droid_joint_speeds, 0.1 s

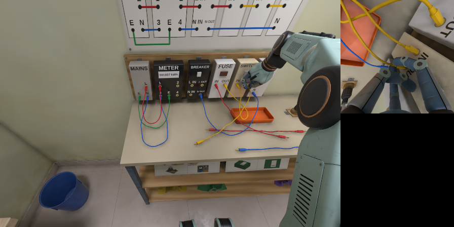R joints 24 27 63 17 58 -29, 635 -219 136, 40 1 -92, 92 0 40, 18, tips 0 28 100, 9 -7 139, -8 -7 138. Torso joints 106. Base. Camera 73 205 535, 70 -4 -71, -6 -100 0

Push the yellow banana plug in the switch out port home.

[-0.02, 0.02, -0.05, -0.02, 0.02, 0.03, 0.97, 0.000, 0.000, 0.000, 0.000, 0.000, 0.000, 0.000, 0.000, 0.000, 0.000, 0.000, 0.000, 0.00]
